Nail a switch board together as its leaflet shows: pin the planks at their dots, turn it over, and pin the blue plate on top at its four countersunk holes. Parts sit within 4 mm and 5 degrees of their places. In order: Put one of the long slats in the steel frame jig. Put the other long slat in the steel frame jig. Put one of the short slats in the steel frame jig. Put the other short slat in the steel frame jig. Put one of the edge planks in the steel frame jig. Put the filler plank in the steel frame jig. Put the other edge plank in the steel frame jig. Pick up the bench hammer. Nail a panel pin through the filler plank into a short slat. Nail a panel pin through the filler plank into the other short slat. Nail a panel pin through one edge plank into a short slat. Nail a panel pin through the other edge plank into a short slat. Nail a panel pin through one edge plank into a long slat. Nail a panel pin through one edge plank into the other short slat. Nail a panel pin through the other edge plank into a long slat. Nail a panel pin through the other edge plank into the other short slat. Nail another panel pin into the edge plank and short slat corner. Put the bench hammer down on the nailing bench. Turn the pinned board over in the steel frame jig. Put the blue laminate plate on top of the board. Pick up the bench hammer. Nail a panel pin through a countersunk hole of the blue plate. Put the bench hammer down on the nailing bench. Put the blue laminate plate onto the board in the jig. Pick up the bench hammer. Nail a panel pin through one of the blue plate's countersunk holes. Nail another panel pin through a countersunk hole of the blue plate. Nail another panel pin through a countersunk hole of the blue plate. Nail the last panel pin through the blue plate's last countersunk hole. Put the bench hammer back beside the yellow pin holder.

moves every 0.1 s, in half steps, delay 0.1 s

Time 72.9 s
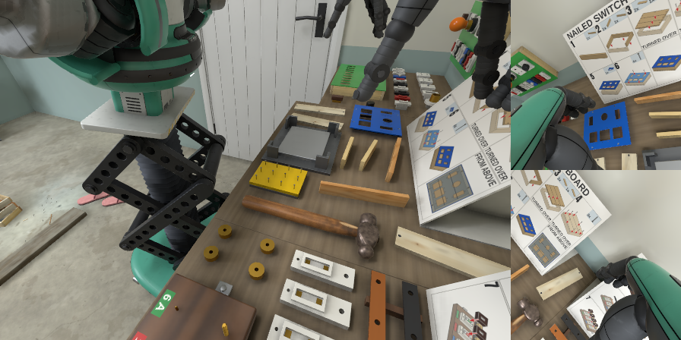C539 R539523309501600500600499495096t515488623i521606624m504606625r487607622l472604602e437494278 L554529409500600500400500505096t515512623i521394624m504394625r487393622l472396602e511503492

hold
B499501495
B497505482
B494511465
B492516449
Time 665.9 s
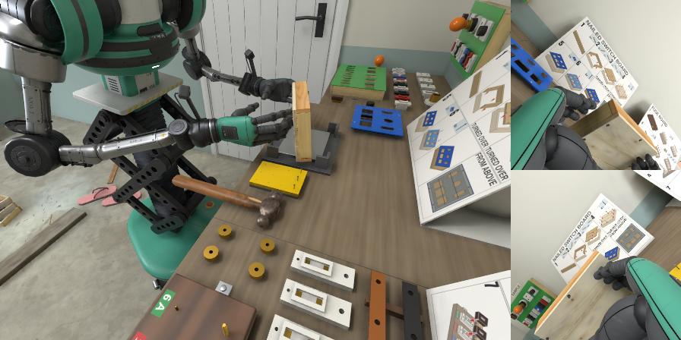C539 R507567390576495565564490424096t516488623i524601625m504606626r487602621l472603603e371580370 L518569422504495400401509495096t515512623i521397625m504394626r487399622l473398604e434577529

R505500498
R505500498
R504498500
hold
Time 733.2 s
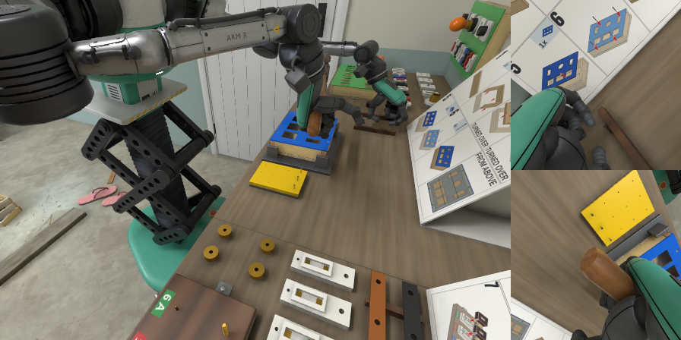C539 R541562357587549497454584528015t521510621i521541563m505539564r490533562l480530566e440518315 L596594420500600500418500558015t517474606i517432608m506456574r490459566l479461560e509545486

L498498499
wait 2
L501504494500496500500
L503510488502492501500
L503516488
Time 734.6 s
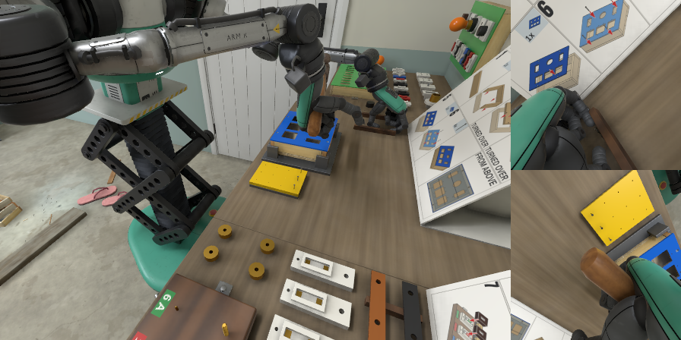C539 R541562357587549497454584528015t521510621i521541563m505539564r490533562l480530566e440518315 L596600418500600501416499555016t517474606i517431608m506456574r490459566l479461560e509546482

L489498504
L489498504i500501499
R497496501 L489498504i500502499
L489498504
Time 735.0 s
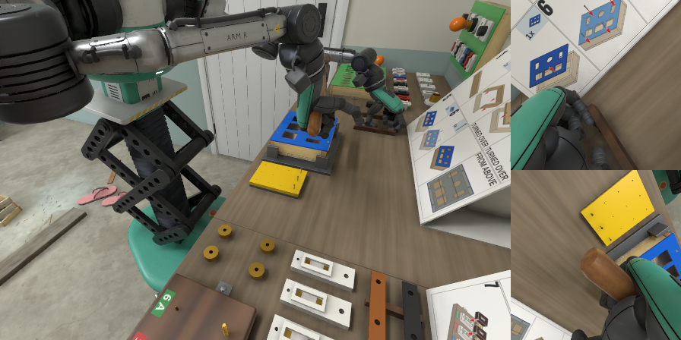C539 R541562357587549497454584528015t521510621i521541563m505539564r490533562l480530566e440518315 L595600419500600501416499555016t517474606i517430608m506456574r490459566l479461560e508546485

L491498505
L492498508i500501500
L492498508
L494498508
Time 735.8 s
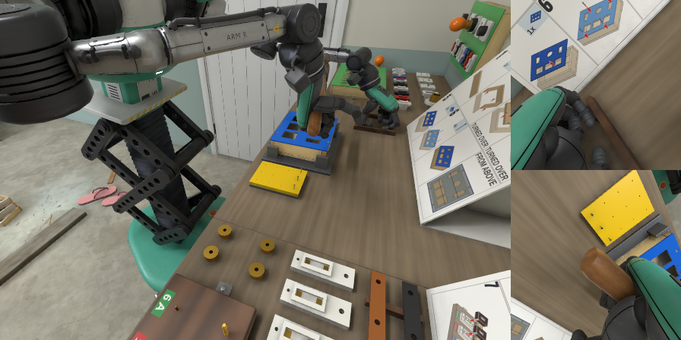C539 R541562357587549497454584528015t521510621i521541563m505539564r490533562l480530566e440518315 L592600422500600501417500555015t517474606i517432607m506456574r490459566l479461560e507548489

L495500511
L495500511
L494498508
hold
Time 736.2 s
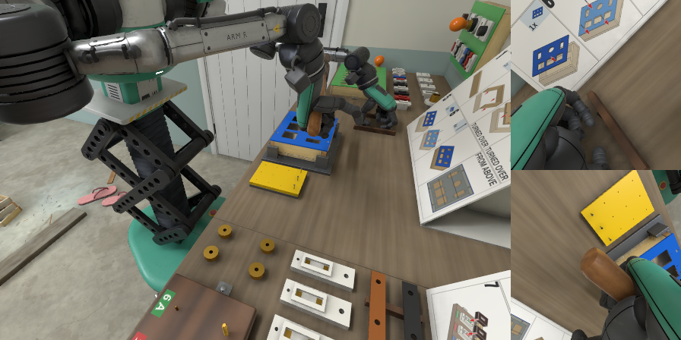C539 R541562357587549497454584528015t521510621i521541563m505539564r490533562l480530566e440518315 L591600424500600501416500555015t517474606i517432607m506456574r490459566l479461560e507548491

L499496502
L503490499
L505484493
L507480490
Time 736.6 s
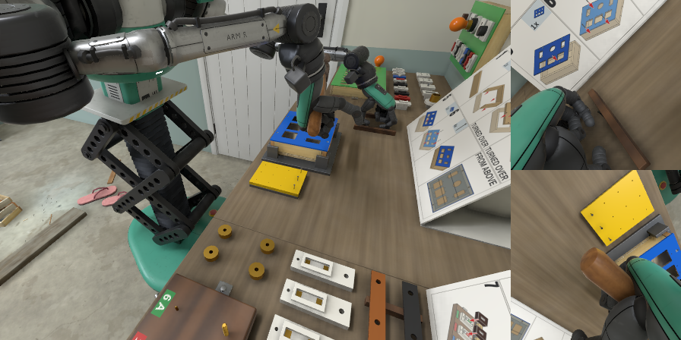C539 R541562357587549497454584528015t521510621i521541563m505539564r490533562l480530566e440518315 L591599424500600501417499555015t517474606i517432607m506456574r490459566l479461560e507548492

L508480486
L508480486
L508482486
L505488493
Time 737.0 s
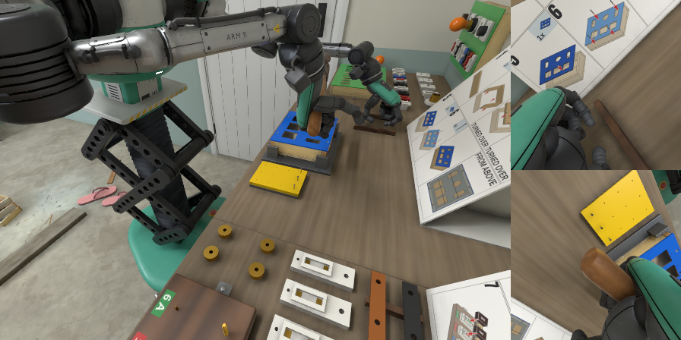C539 R541562357587549497454584528015t521510621i521541563m505539564r490533562l480530566e440518315 L593595422500600501417500555015t517474606i517432607m506456574r490459566l479461560e508546489

L502494496
hold
hold
hold
L499504497487494505500
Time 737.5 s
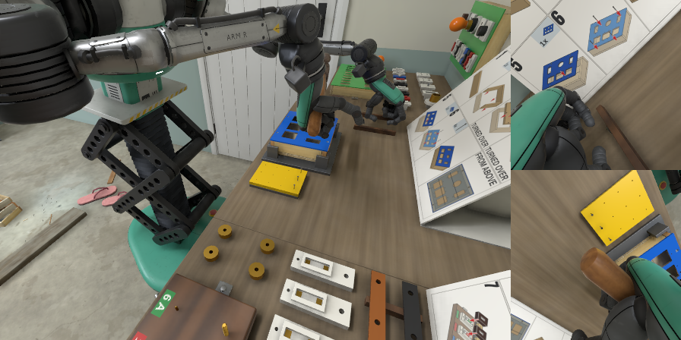C539 R541562357587549497454584528015t521510621i521541563m505539564r490533562l480530566e440518315 L594594421500600501416499555015t517474606i517432607m506456574r490459566l479461560e509545488

L500510496475490511500
L500516496472490514500
L501516494475492511500
L500518496484494506500
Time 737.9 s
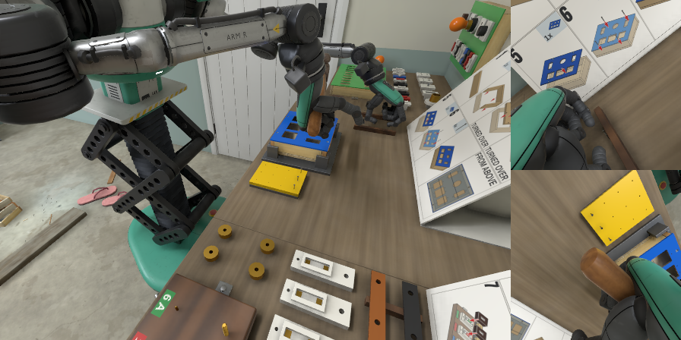C539 R541562357587549497454584528015t521510621i521541563m505539564r490533562l480530566e440518315 L594596419494599488414501551015t517474606i517432607m506456574r490459566l479461560e508547488

L498520499
hold
L498504499
L496498500
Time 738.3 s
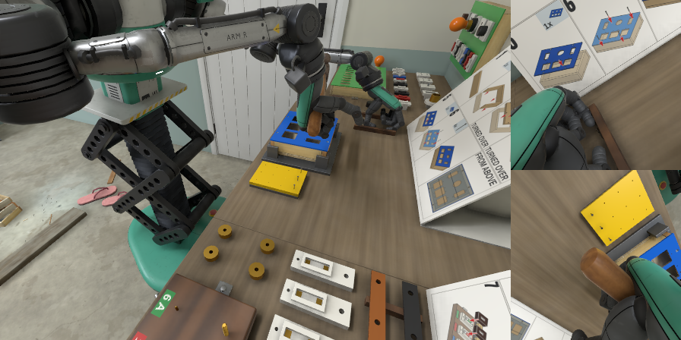C539 R541562357587549497454584528015t521510621i521541563m505539564r490533562l480530566e440518315 L594600418492598481412502548015t517474606i517432607m506456574r490459566l479461560e507549487

L490500502
L489498504
L489498504
L489498504
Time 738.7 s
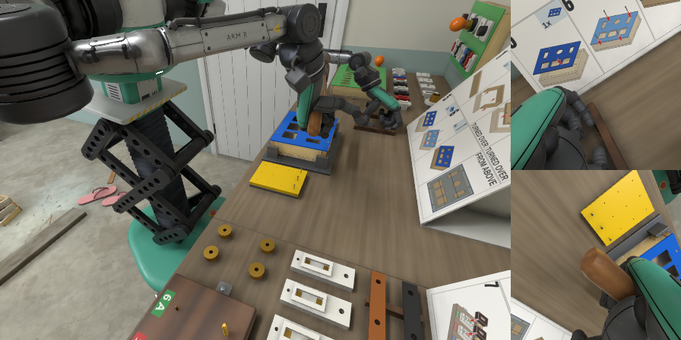C539 R541562357587549497454584528015t521510621i521541563m505539564r490533562l480530566e440518315 L592600419492598481412502548016t517474606i517432607m506456574r490459566l479461560e506550488

L489498506
L484498506
L479498508
L476500509
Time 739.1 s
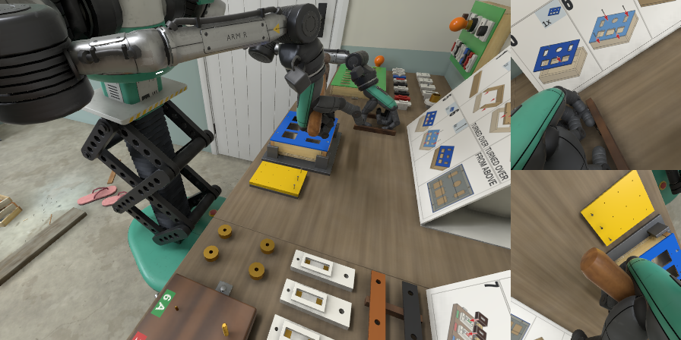C539 R541562357587549497454584528015t521510621i521541563m505539564r490533562l480530566e440518315 L590600420492598481412502548015t517474606i517432607m506456574r490459566l479461560e505550491

L476500509i500500501
L478500510
L478498510
L476498509
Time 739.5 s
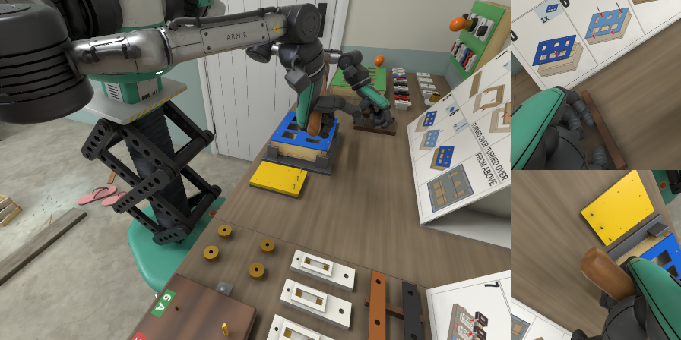C539 R541562357587549497454584528015t521510621i521541563m505539564r490533562l480530566e440518315 L586600422492598481412502548016t517474606i517432608m506456574r490459566l479461560e503552496

L476498509e493496525
L476498509
L476498509i500500499
L476498509
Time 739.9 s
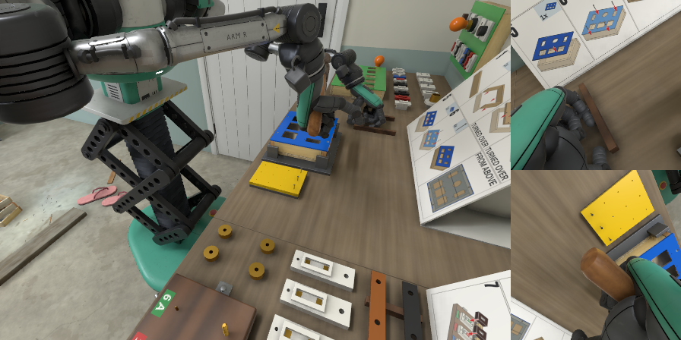C539 R541562357587549497454584528015t521510621i521541563m505539564r490533562l480530566e440518315 L581600424492598481412502548016t517474606i517432608m506456574r490459566l479461560e501552502

L478498510
L478500510
L476498509
L476498509
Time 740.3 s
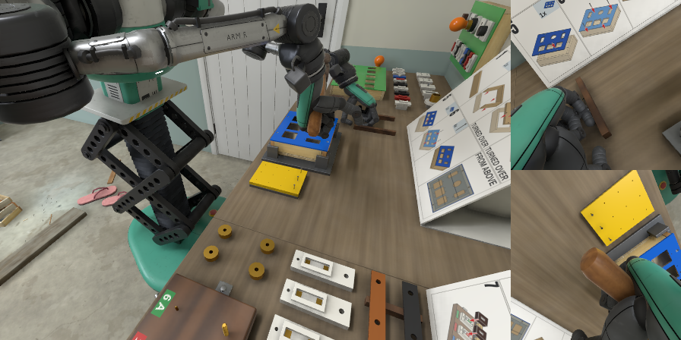C539 R541562357587549497454584528015t521510621i521541563m505539564r490533562l480530566e440518315 L577600425492598481412502548016t517474606i517432607m506456574r490459566l479461560e499552506

L476498509
L478500510
L476498509
L479498508
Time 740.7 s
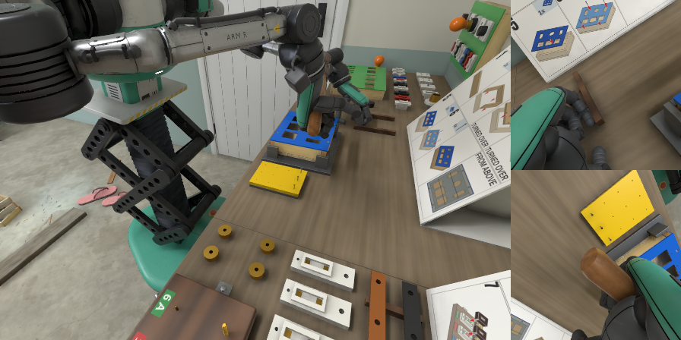C539 R541562357587549497454584528015t521510621i521541563m505539564r490533562l480530566e440518315 L572600427492598481412502548016t517474606i517431607m506456574r490459566l479461560e497552510

L481498509
L487498505
L495498502500502500500
L501492498501506498500
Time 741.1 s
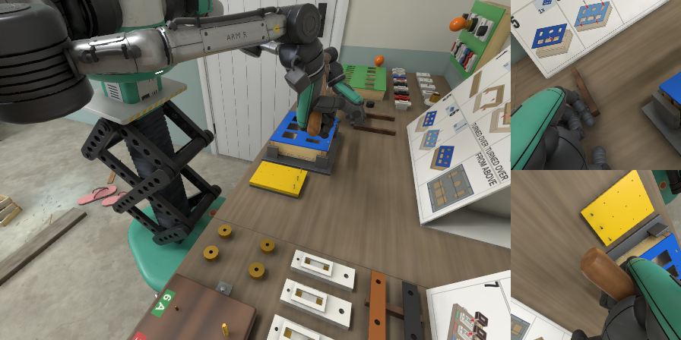C539 R541562357587549497454584528015t521510621i521541563m505539564r490533562l480530566e440518315 L569599429492598481412502548016t517474606i517431607m506456574r490459566l479461560e495551514

L505484498503510499500
L503484497503520497500
L502488496504530495500
L502494496502536495500
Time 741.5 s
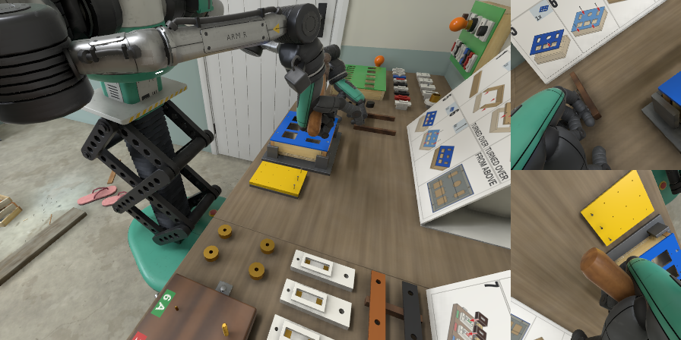C539 R541562357587549497454584528015t521510621i521541563m505539564r490533562l480530566e440518315 L570597429492598483416502555016t517474606i517431607m506456574r490459566l479461560e496550513

L502492496502538495500
L501492498503538493500
L501494498505538493500
L501494498505538493500
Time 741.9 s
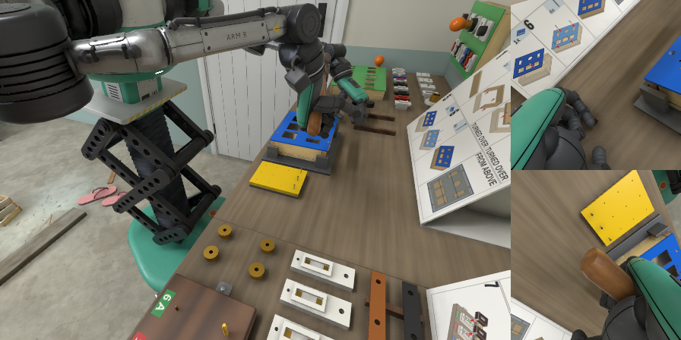C539 R541562357587549497454584528015t521510621i521541563m505539564r490533562l480530566e440518315 L570596428492599488433504574016t517474606i517431607m506456574r490459566l479461560e498549511

L502494496504538495500
L501492498502536495500
L499494497503536493500
L499492497505538493500
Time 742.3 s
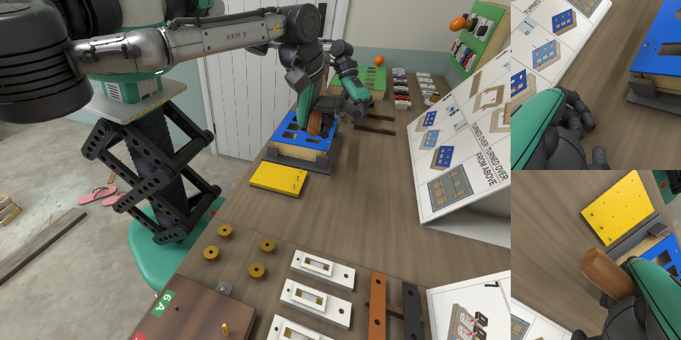C539 R541562357587549497454584528015t521510621i521541563m505539564r490533562l480530566e440518315 L570596428493599493455503589016t517474606i517431607m506456574r490459566l479461560e501549507

L501494498505538493500
L502492496504538495500
L501494498504536495500
L499494497504534495500
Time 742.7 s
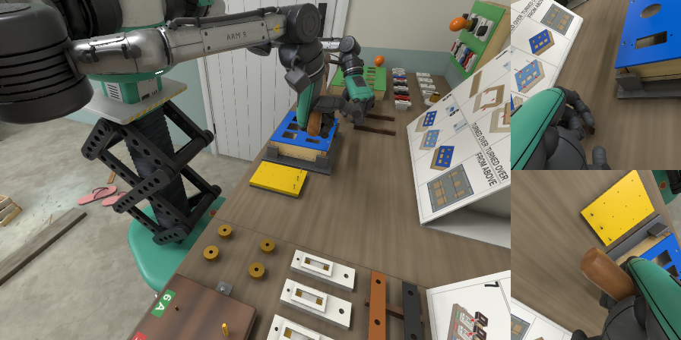C539 R541562357587549497454584528015t521510621i521541563m505539564r490533562l480530566e440518315 L571595427496600497480502598016t517474606i517431607m506456574r490459566l479461560e503548502

L499496497504530495500
L499496497502524495500
L501494498502516496500
L499498502501508498500
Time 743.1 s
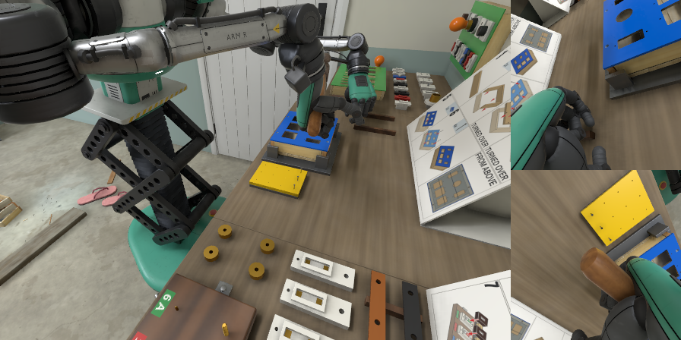C539 R541562357587549497454584528015t521510621i521541563m505539564r490533562l480530566e440518315 L571594427499600500502500600016t517474606i517431607m506456574r490459566l479461560e506546497

hold
hold
hold
L503490497500492500500
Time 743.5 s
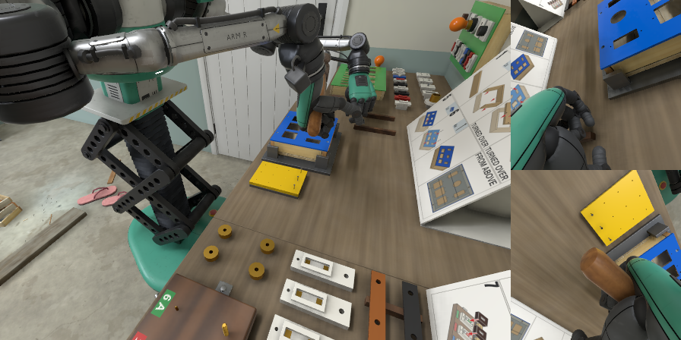C539 R541562357587549497454584528015t521510621i521541563m505539564r490533562l480530566e440518315 L571594427500600500505500600016t517474606i517431607m506456574r490459566l479461560e506546496

L511484496500484500500
L518488495500472500500
L523496493500464500500e500496509
L526502492500460500500
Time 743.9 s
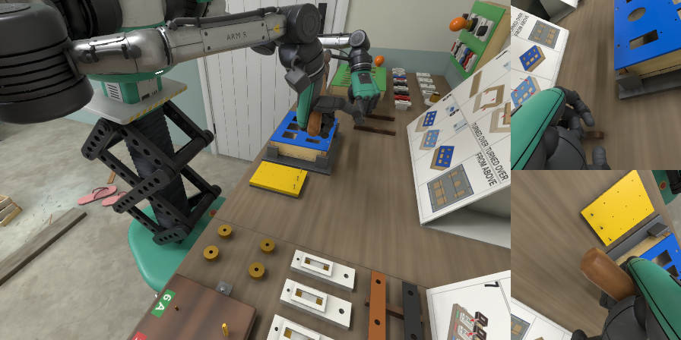C539 R541562357587549497454584528015t521510621i521541563m505539564r490533562l480530566e440518315 L574592426500600500492500600016t517474606i517431607m506456574r490459566l479461560e506546497

L526500492501460498500
L524500491501462498500
L526500492500460500500
L526502492500460500500
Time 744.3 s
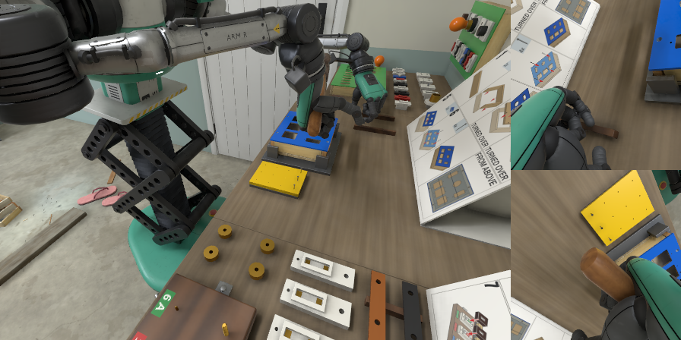C539 R541562357587549497454584528015t521510621i521541563m505539564r490533562l480530566e440518315 L579592424500600501465499594016t517474606i517431607m506456574r490459566l479461560e506545498

L526502492501460498500
L524502491499462497500
L526500492499460497500
L525502493500460500500
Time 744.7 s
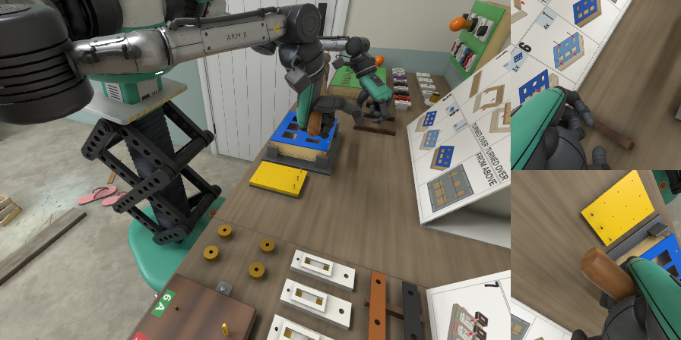C539 R541562357587549497454584528015t521510621i521541563m505539564r490533562l480530566e440518315 L585593422500600500440500580016t517474606i517431607m506456574r490459566l479461560e507546496

L526500492500460500500
L524500491501464498500
L523500493501466498500
L516500494501474498500
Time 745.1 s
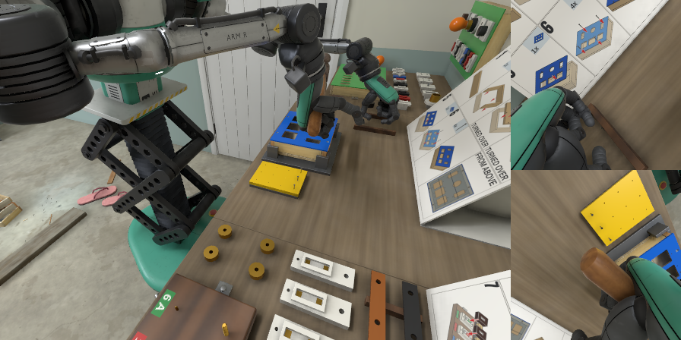C539 R541562357587549497454584528015t521510621i521541563m505539564r490533562l480530566e440518315 L590593421500600501421500561016t517474606i517431607m506456574r490459566l479461560e508546492

L510500498500482500500
L504498500500490500500
hold
L500498500
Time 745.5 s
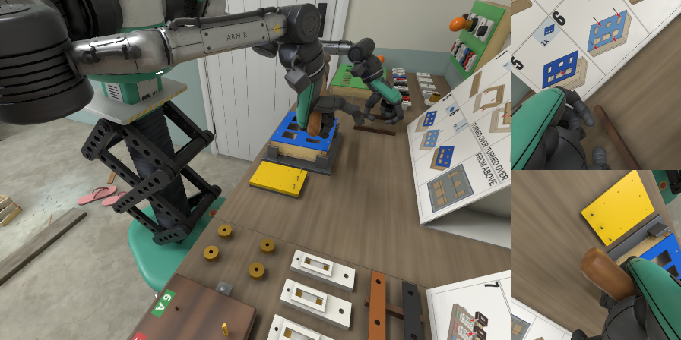C539 R541562357587549497454584528015t521510621i521541563m505539564r490533562l480530566e440518315 L592593420500600500414499552016t517474606i517431607m506456574r490459566l479461560e508546489

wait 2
L497506501490500502500
L497516501482500507500
L498522504481500509500
L499522502484500506500
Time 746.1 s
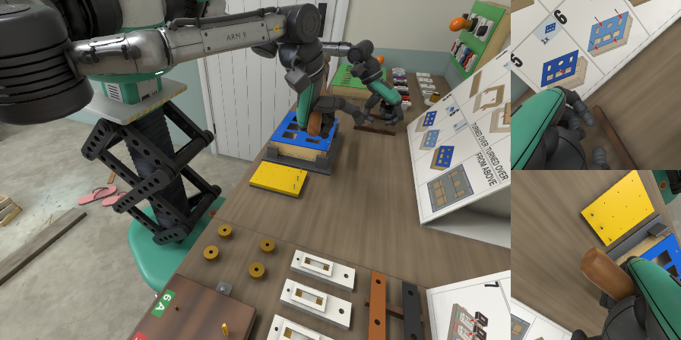C539 R541562357587549497454584528015t521510621i521541563m505539564r490533562l480530566e440518315 L592595420498600495414501552016t517474606i517431607m506456574r490459566l479461560e508547490

L497520501
L496518498
L498508499
hold
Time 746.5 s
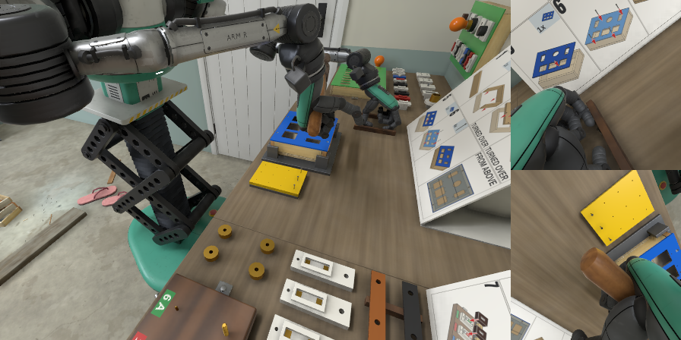C539 R541562357587549497454584528015t521510621i521541563m505539564r490533562l480530566e440518315 L592599420495599488414502552016t517474606i517432607m506456574r490459566l479461560e507549490

L497498501
L495498502
L492498503i500500501
L492498503
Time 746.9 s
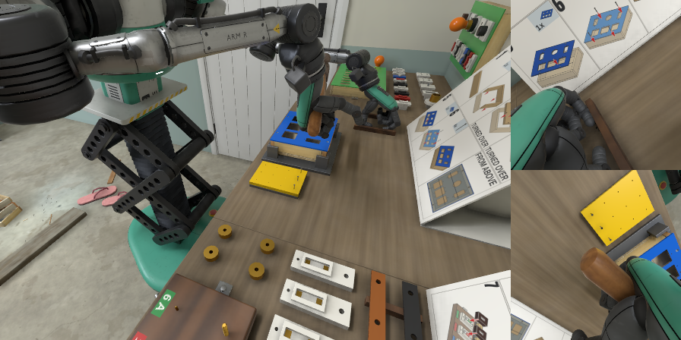C539 R541562357587549497454584528015t521510621i521541563m505539564r490533562l480530566e440518315 L591600420495599488414502551016t517474606i517431607m506456574r490459566l479461560e506549490

L493498501
L493500501
Li500500499
L497498501
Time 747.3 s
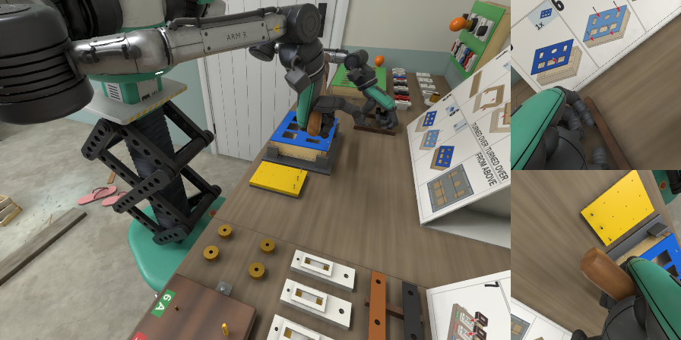C539 R541562357587549497454584528015t521510621i521541563m505539564r490533562l480530566e440518315 L590600420495599488414502551016t517474606i517431608m506456574r490459566l479461560e506549492

L499498502
L498498504i500501500
L498498505
L497498507
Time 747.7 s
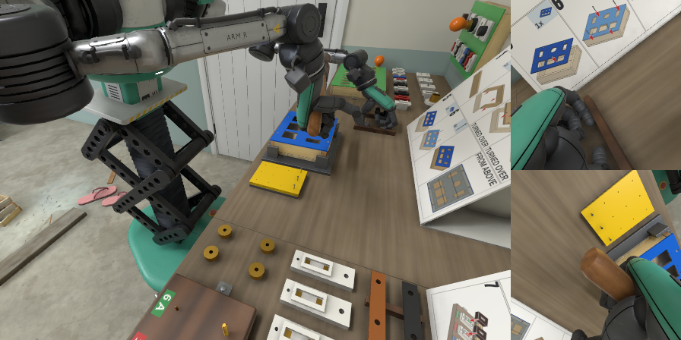C539 R541562357587549497454584528015t521510621i521541563m505539564r490533562l480530566e440518315 L590600421495599488414502552016t517474606i517431607m506456574r490459566l479461560e506550492

L497498507
L497498507
L495498507
L495498507
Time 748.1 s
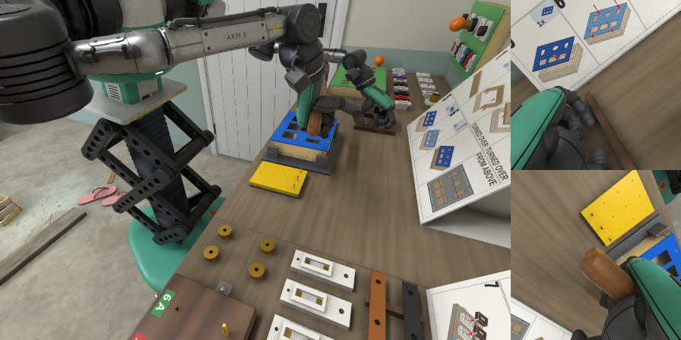C539 R541562357587549497454584528015t521510621i521541563m505539564r490533562l480530566e440518315 L589600422495599488414502552015t517474606i517432608m506456574r490459566l479461560e505550494

L494498504
L494498504e500494509
L494498504
L495498507
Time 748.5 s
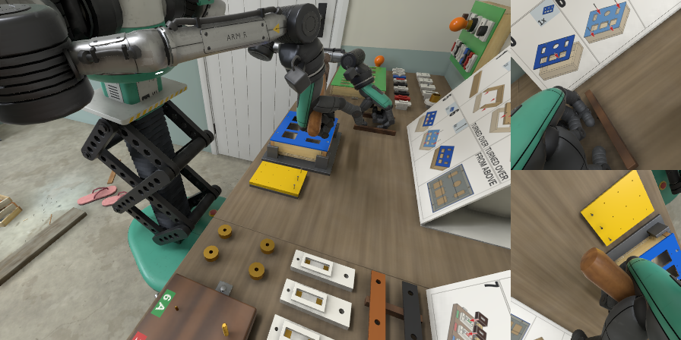C539 R541562357587549497454584528015t521510621i521541563m505539564r490533562l480530566e440518315 L588600423495599488414502552015t517474606i517432608m506456574r490459566l479461560e505550495

L494500504
L494498504
L494498504
L494498504
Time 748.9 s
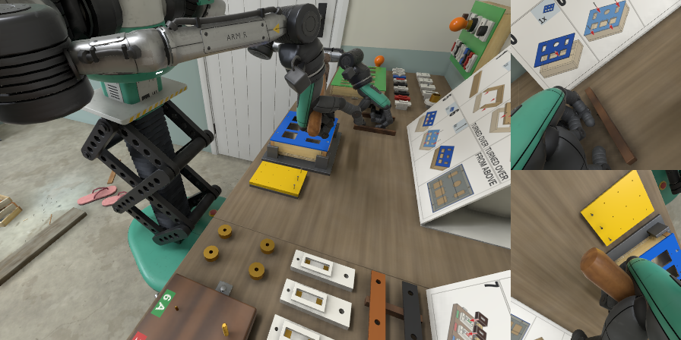C539 R541562357587549497454584528015t521510621i521541563m505539564r490533562l480530566e440518315 L587600424495599488414502552015t517474606i517432608m506456574r490459566l479461560e504549497

L494498504
L494498504
hold
hold
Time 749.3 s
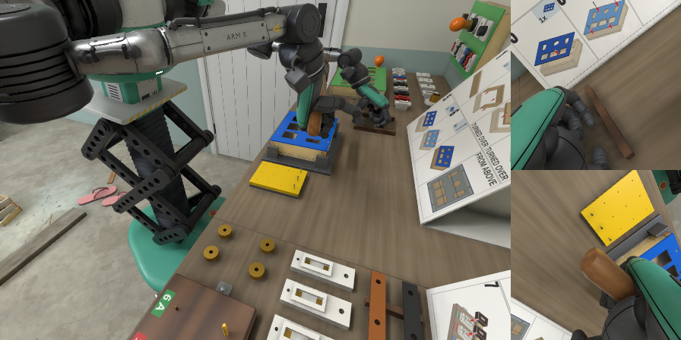C539 R541562357587549497454584528015t521510621i521541563m505539564r490533562l480530566e440518315 L586600425495599488414502552015t517474606i517432608m506456574r490459566l479461560e504549498

L503492497503502499500
L507484494505502498500
L510478491511500496500
L510478491513500495500
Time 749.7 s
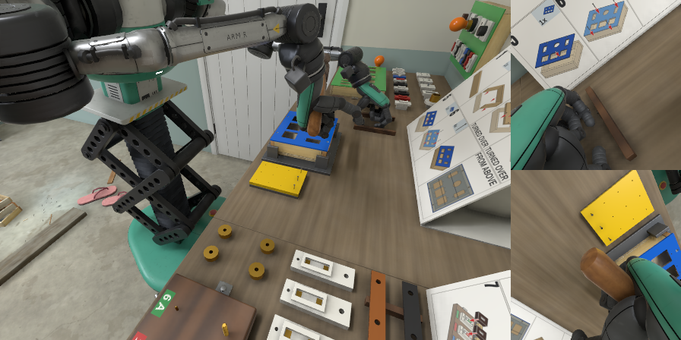C539 R541562357587549497454584528015t521510621i521541563m505539564r490533562l480530566e440518315 L587599424495599490415502552015t517474606i517432608m506456574r490459566l479461560e505549497

L513478490514500493500
L512480492514500493500
hold
L501494498505500498500
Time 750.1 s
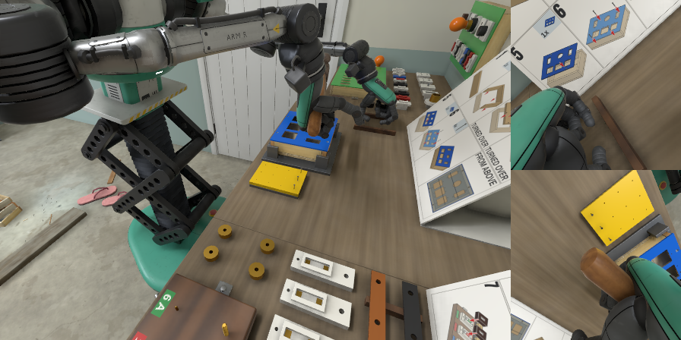C539 R541562357587549497454584528015t521510621i521541563m505539564r490533562l480530566e440518315 L590595423500600499415500552015t517474606i517432608m506456574r490459566l479461560e507546493

hold
hold
hold
L501498498492498508500
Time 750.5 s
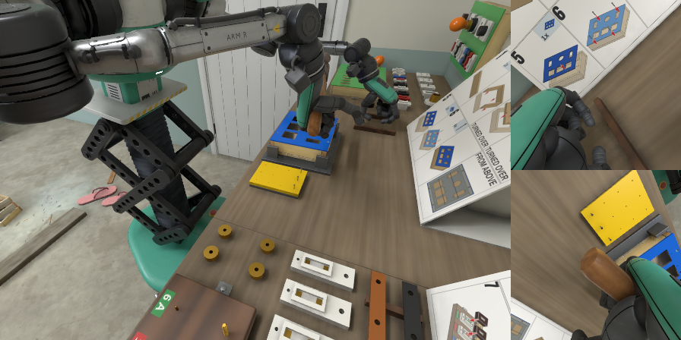C539 R541562357587549497454584528015t521510621i521541563m505539564r490533562l480530566e440518315 L590594423500600501415500552015t517474606i517432608m506456574r490459566l479461560e507546493

L502500496485496513500
L503500497482494516500
L503500497484494517500
L503498497483494519500
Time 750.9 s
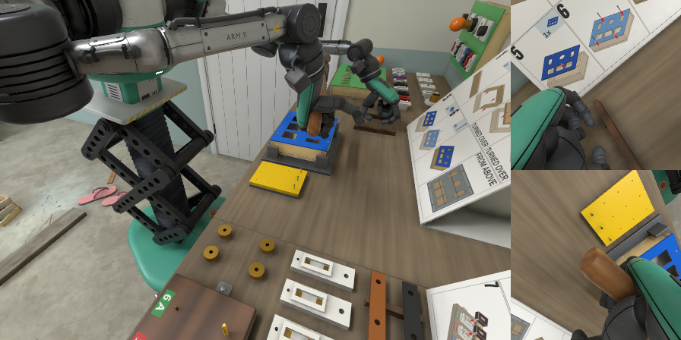C539 R541562357587549497454584528015t521510621i521541563m505539564r490533562l480530566e440518315 L590594422493600493414497550015t517474606i517432608m506456574r490459566l479461560e508546491

L502500495481496518500
L502502496481496518500
L502502496484496517500
L500508496487496514500
